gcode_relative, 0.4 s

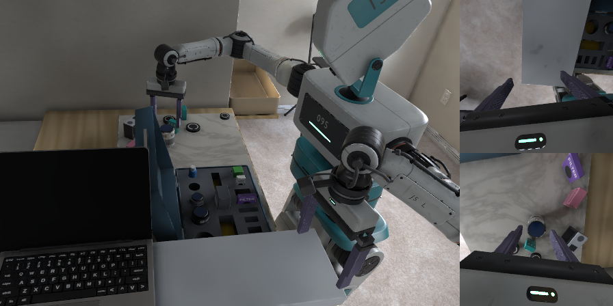R 434 -475 966, 0 0 -100, 88 -47 0, 74. L 350 320 1147, 0 0 -100, 0 -100 0, 128. Base. Camera 770 664 1749, -38 -70 -61, -91 40 10

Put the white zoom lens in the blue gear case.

T1 G91 G1 X0.4 Y0.3 Z-29.3 A0.4 B-0.3 C0.5 S74.1
